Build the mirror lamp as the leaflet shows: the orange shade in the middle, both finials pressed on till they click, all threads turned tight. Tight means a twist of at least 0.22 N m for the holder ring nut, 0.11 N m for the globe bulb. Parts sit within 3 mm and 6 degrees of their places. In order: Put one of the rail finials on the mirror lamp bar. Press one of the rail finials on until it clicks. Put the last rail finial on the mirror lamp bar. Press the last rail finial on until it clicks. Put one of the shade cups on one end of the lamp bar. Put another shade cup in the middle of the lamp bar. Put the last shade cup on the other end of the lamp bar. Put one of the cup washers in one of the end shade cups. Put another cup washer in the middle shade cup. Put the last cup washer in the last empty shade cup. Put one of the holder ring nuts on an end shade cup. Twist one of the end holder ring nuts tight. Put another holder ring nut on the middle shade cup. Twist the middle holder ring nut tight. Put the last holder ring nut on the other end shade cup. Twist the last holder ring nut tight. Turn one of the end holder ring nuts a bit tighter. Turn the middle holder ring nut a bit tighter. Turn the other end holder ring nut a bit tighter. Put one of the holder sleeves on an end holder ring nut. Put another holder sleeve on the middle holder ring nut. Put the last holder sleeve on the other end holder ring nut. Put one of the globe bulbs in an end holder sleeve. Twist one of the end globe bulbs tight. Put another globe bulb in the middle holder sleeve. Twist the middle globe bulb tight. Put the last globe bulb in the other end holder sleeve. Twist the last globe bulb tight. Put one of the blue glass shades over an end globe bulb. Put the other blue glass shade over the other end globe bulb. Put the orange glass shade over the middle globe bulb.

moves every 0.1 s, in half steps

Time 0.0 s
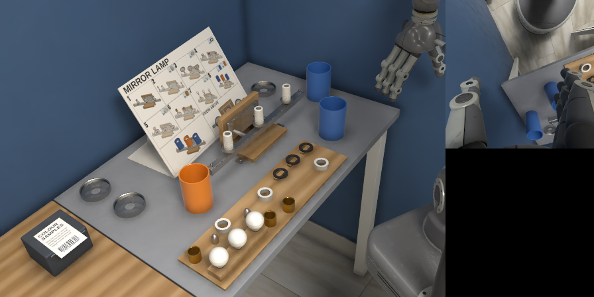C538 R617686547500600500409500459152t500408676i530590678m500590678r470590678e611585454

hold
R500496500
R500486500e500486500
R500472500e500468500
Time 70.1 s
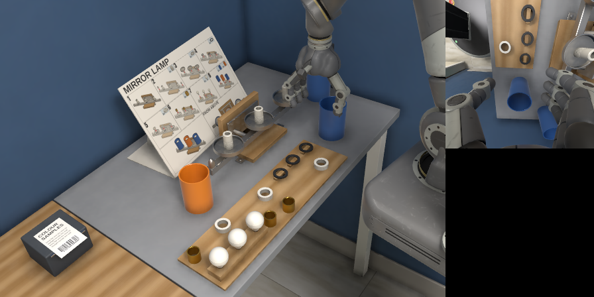C538 R551693540500600500423500564100t500437676i530560678m500560678r470560678e581558474

R477556494t500512500i500487500m500489500r500488500
R470576492i500487500m500488500r500488500
R470582492t500505500i500488500m500488500r500488500
R475576494t500507500i500488500m500488500r500488500
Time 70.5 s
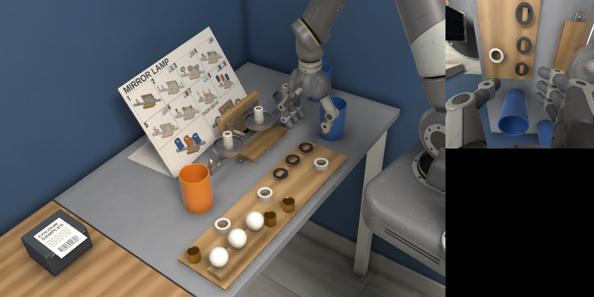C538 R545709539500600499423501564074t500449676i530544678m500546678r470545678e574564482

R485560495t500511500i500495500m500489500r500490500
R494542497t500512500i500495500m500495500r500495500
R500526500t500502500i500498500r500499500
R503514500t500509498i500492499m500494499r500494499
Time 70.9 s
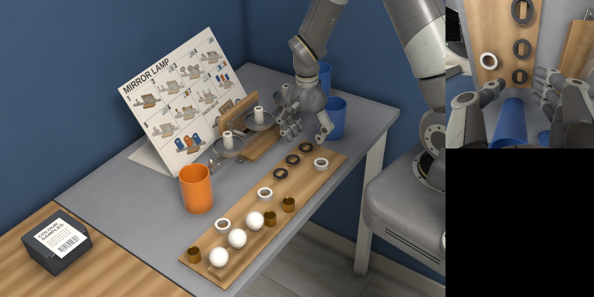C538 R543719538500600500423500564055t500459676i530537678m500537678r470536678e569569488

R501506499t500502500i500499500m500498500r500499500
Rt500510498i500497499m500495499r500496499
Rt500501501i500502501m500501500r500501501
hold
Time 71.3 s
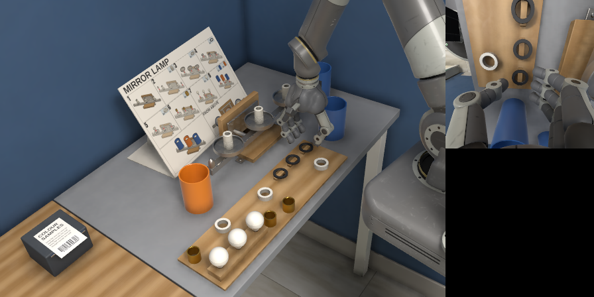C538 R543720538500600500423500564046t500464675i530534678m500534678r470534678e569569489

R499502501t500498501
R499512501r500501500
R499524501
R500530503
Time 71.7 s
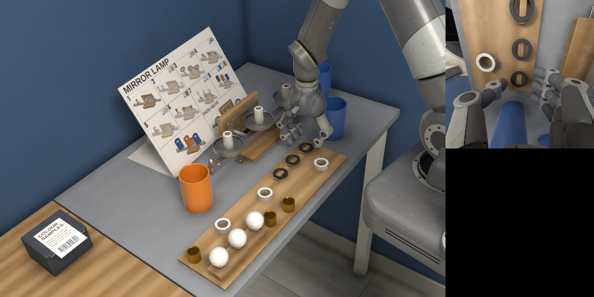C538 R543724539500600500423500564048t500463676i530535678m500535678r470535678e568571490

R500528500
R500520500
R501514499
hold
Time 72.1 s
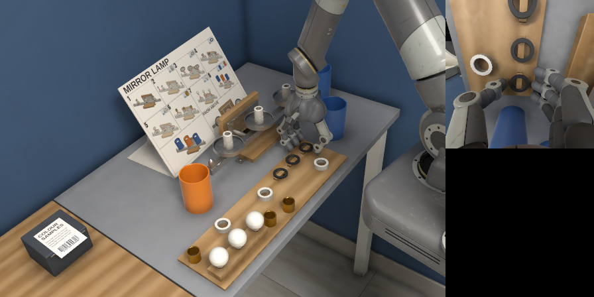C538 R543728538500600500423500564048t500463676i530535678m500535678r470535678e566574493

hold
hold
Rt500505500i500494500m500495500r500495500
hold
Rt500505500i500494500r500495500
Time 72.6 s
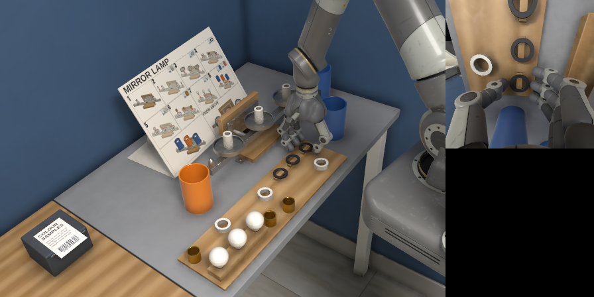C538 R543728539500600500423500564042t500466676i530531678m500531678r470532678e566574493

Rt500501500i500499500m500500501r500499500
Rt500502500i500499500m500499500r500499500
hold
R500490500t500503499i500498499m500498499r500498499
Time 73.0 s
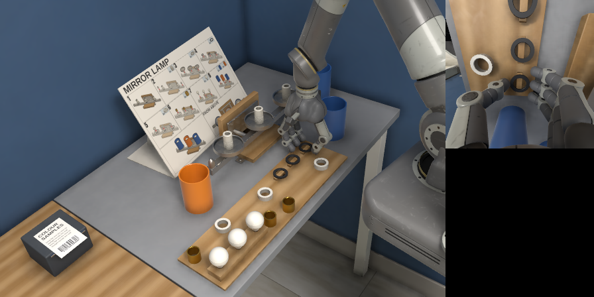C538 R543728538500600500423500564040t500468676i530529678m500531678r470530678e566574493

R500474500
R500454500m500498500
R500436500
R500422511t500501500
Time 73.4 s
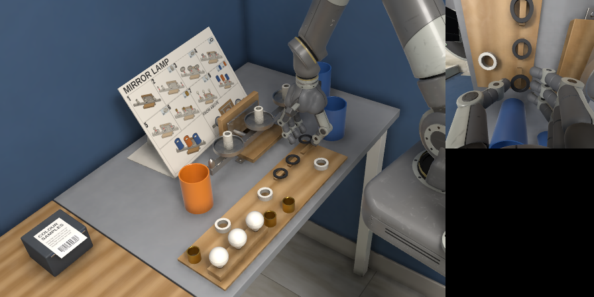C538 R543720539500600500423500564039t500469675i530528677m500531678r470529677e570568488

R498416530m500497499
R496424554
R494440581
R492452596
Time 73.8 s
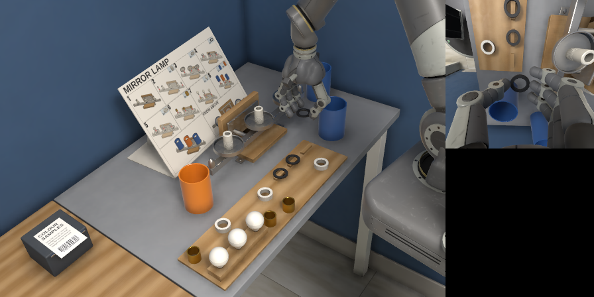C538 R542702550500600500423500564039t500468676i530528677m500531678r470529677e574565485

R494456600
R491456597
R487458593
R476470582
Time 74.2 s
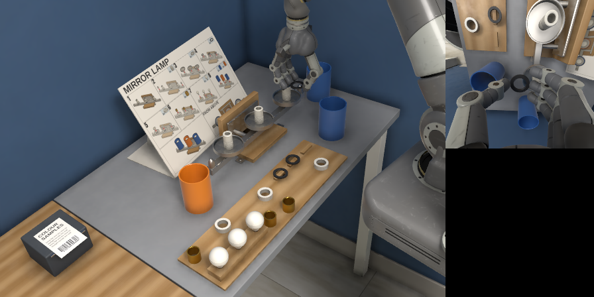C538 R540692572500600499423500564039t500468676i530528677m500531678r470529677e572571494

R465490561
R467510537
R481528515
R494532503
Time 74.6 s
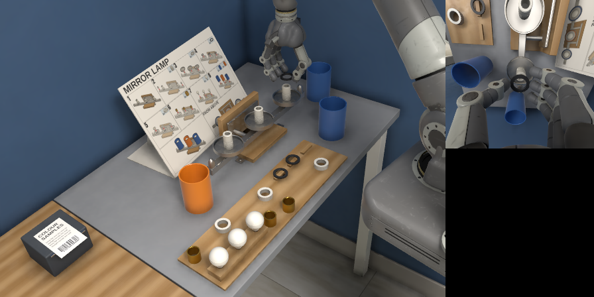C538 R534692581500600499423501564039t500468676i530528677m500531678r470529677e568579501

R500524500
R500514500
hold
hold
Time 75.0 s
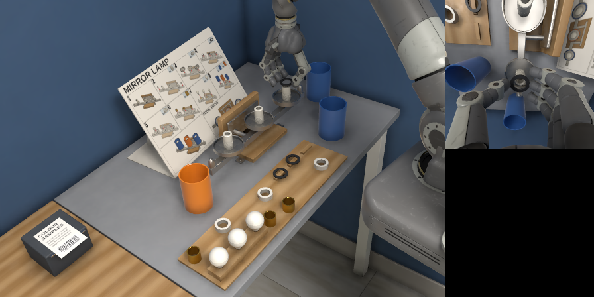C538 R534697581500600500423500564039t500468676i530528677m500531678r470529677e568580502

hold
R497508497
R494516497
R496522498
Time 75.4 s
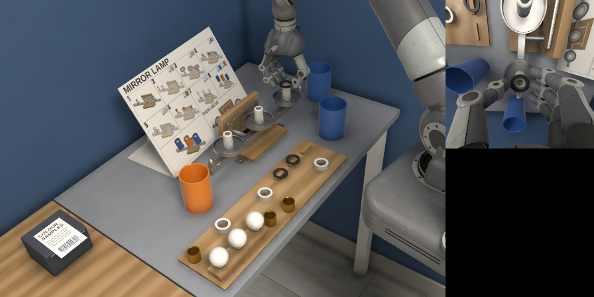C538 R533699581500600500423500564039t500468676i530528677m500531678r470529677e567581502

R500526500
R501530499
R500530500
R500522500501500501500
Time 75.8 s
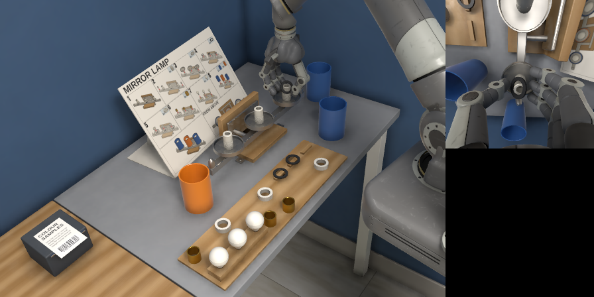C538 R533705581500600500423500564037t500469676i530528677m500529678r470529677e566583504

R500512500
R500506500
Ri500501501m500500501r500501501
Rt500501500
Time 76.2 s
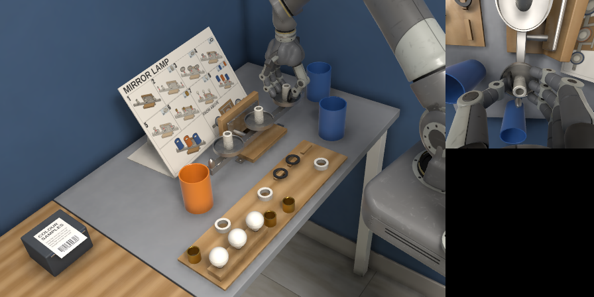C538 R533707581499600500423499564036t500469676i530528678m500529678r470529678e566584504

Rt500502500i500500501
Rt500501500i500499500m500498500r500498500
Rt500502500i500498500
Rt500500501i500499500
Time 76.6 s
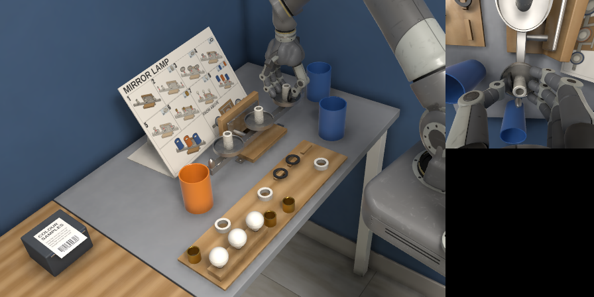C538 R533707581499600500423499564033t500471675i530527678m500528678r470528678e566584504

hold
hold
hold
Rt500495500i500505500m500505500r500505500
Rt500491500i500509500m500509500r500509500
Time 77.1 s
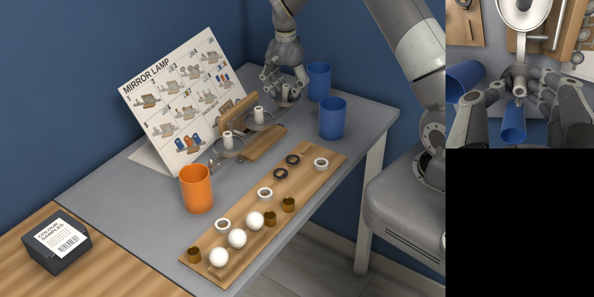C538 R533707581499600500423499564035t500470676i530528678m500528678r470529678e566584504

hold
hold
hold
hold
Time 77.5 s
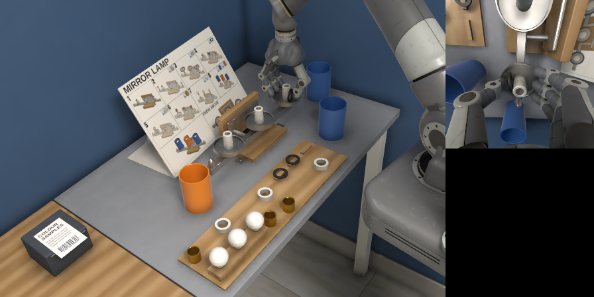C538 R533707581499600500423499564051t500462676i530536678m500536678r470536678e566584504

R500496500
R500482500
R500466500
R500456500
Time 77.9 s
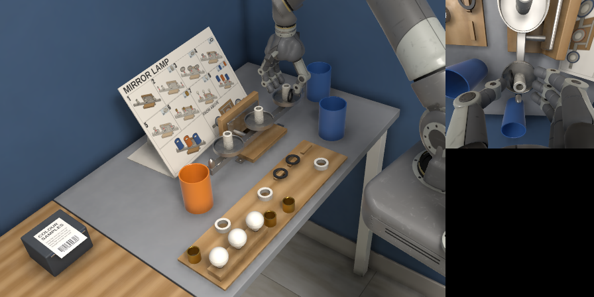C538 R533701581499600500423499564051t500462676i530536678m500536678r470537678e567582503

R500456500501496501500
R501468499501482501500
R503482497500462500500
R504494496500436500500
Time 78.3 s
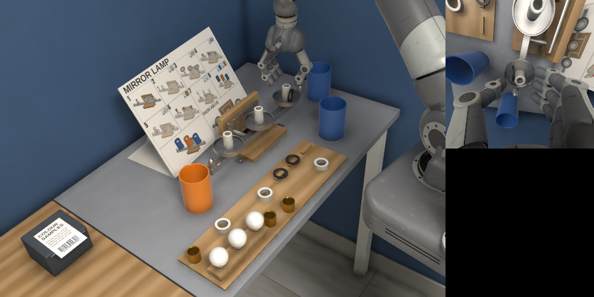C538 R533695580499600501414498551051t500462676i530536678m500536678r470537678e570578501

R506500494500416500500
R507500493500408500500
R506498494499404501500
R506498494499402501500
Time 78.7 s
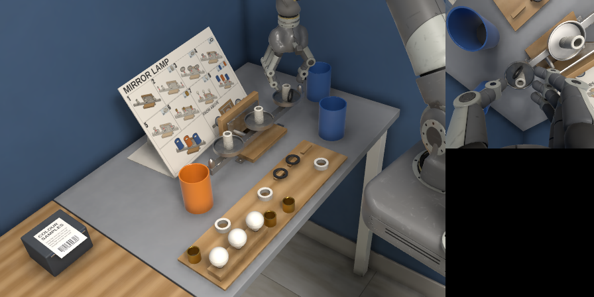C538 R535695579498600499403498475051t500462676i530536678m500536678r470537678e577578503

R506500494500404500500
R504500493500410500500
R504500493499420501500
R504500496499438501500
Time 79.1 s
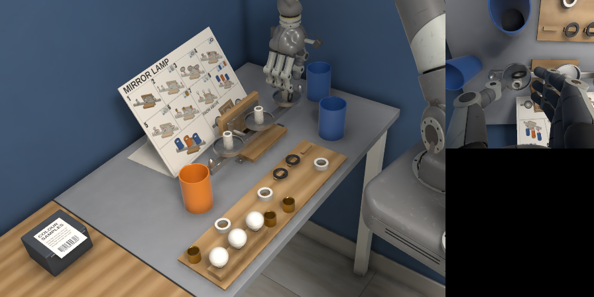C538 R536695578498600498439497421051t500462676i530536678m500536678r470537678e582578506

R504502499500458500500
R501506499500478500500
R500510497500490500500
hold
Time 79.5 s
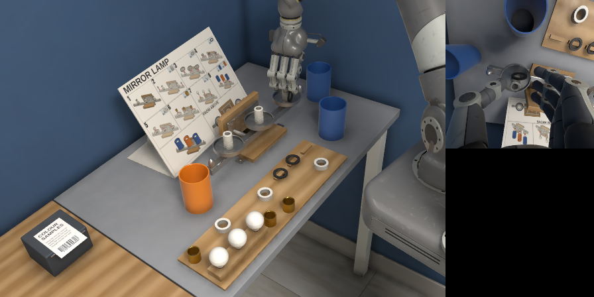C538 R536697577498600497452497412051t500462676i530536678m500536678r470537678e584579507

hold
hold
R500510500
R500522500
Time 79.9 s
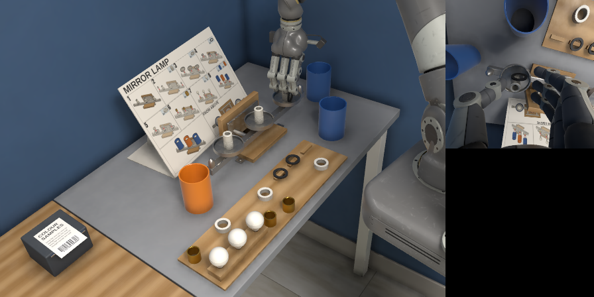C538 R536698577498600497452497412051t500462676i530536678m500536678r470537678e584579507

R500530500497500500500
R500532500
R500528500
R501522499
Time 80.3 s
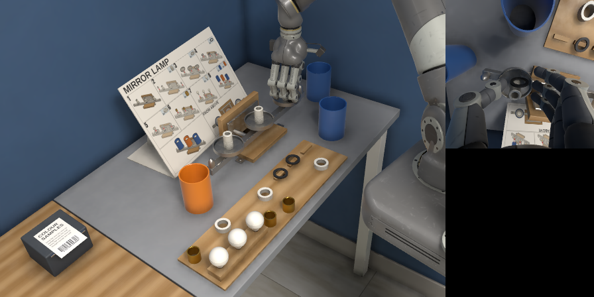C538 R536705577498600496452496412051t500462676i530536678m500536678r470537678e583582510

R501514499
R500510500
hold
R500502500
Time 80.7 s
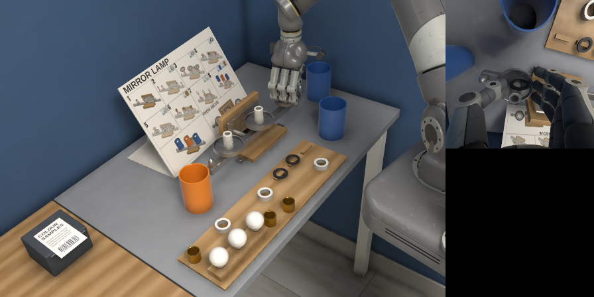C538 R536707577498600496452496412051t500462676i530536678m500536678r470537678e583583511

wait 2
Rt500506500i500494500m500494500r500495500
hold
Rt500506500i500494500m500494500r500495500
Rt500506500i500495500m500495500r500495500
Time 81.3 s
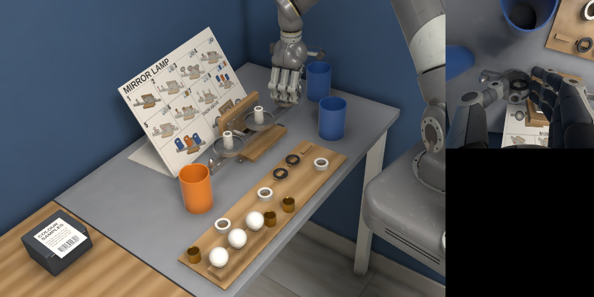C538 R536707577498600496452496412041t500467676i530531678m500531678r470532678e583583511

Rt500502500i500499500m500499500r500499500
Rt500504498i500499499m500498499r500499499
R500496500t500503499
R501486499t500504499i500498500m500496499r500498500
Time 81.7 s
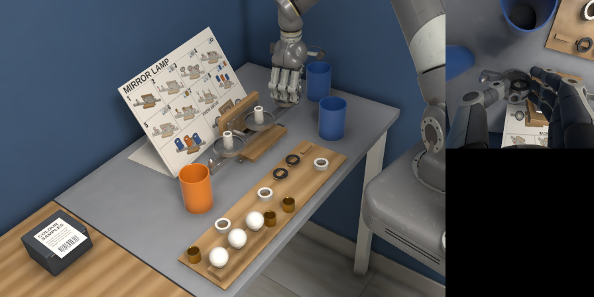C538 R536706577498600496452496412038t500469676i530528678m500531678r470530677e583583511

R504474499i500498500m500495499
R504462499
R503456497500502500500
R502456496500504500500
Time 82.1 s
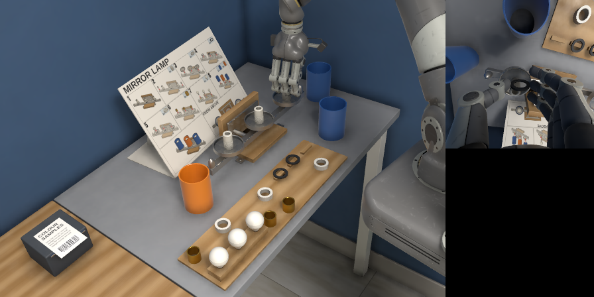C538 R537700577498600497452496412038t500470676i530527678m500531678r470528678e584579508

R502472487500514500500
R502498470500534500500
R502518451500556500500
R503530434500574500500
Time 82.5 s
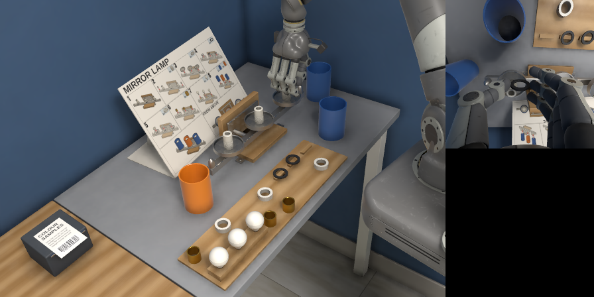C538 R537697570497600497431496428038t500470676i530527678m500531678r470528678e584574502

R503534425500584500500
R502534424499586501500
R502536424499586501500
R503538419499588499500
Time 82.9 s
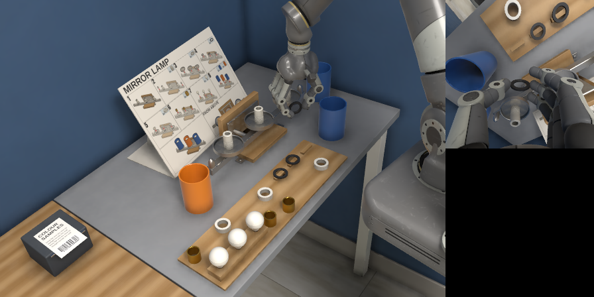C538 R538705553495600499401495485038t500470676i530527678m500531678r470528678e580568493

R503536419499590499500
R503534425500586500500
R503534431500578500500
R501530449500558500500
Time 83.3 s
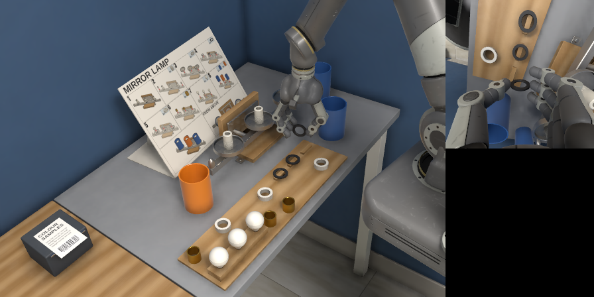C538 R539712538496600502410496542038t500470676i530527678m500531678r470528678e573565485

R501526466500538500500
R500522483499520499500
R500516494
R500506500499500501500
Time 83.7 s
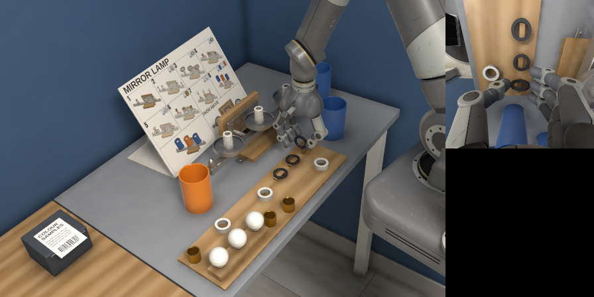C538 R539718532497600502423496564038t500470676i530527678m500531678r470528678e569566484

hold
R500500500500500500500
hold
hold
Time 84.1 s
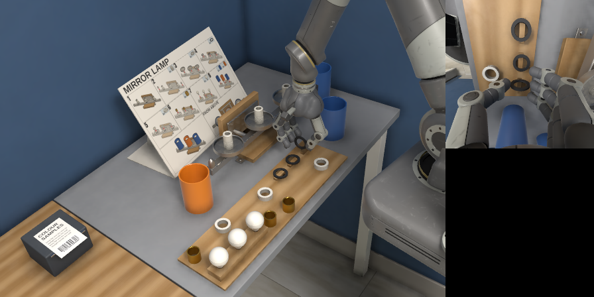C538 R539719532497600502423496564038t500470676i530527678m500531678r470528678e569567484

hold
R501510501
R499522501
R499526501
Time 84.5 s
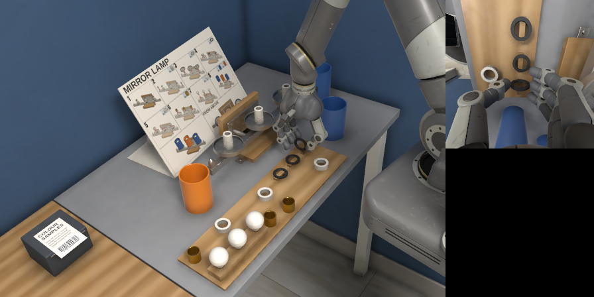C538 R539721532497600502423496564038t500470676i530527678m500531678r470528678e568568486

R503524503
R506516506
R508506511
R510500513
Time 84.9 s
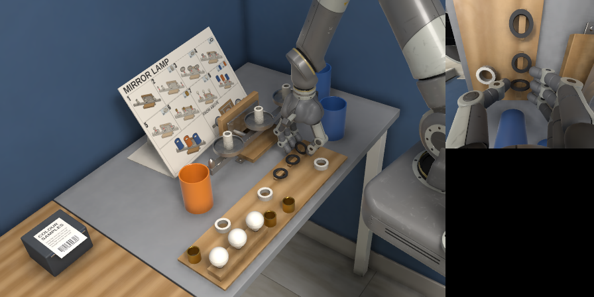C538 R540725534497600502423496564038t500470676i530527678m500531678r470528678e567570489

R511500512
R512500513
R512502513
R508506511
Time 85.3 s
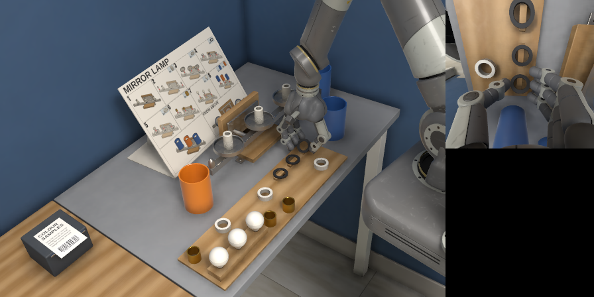C538 R542725536497600502423496564038t500470676i530527678m500531678r470528678e569571491

R507508510
R508510509
R507510507
R504508504
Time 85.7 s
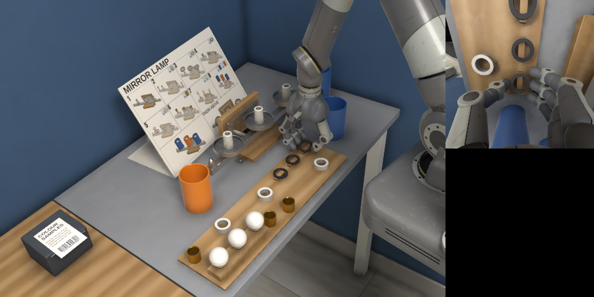C538 R544727538497600502423496564038t500470676i530527678m500531678r470528678e569572493

R503508503
hold
hold
hold
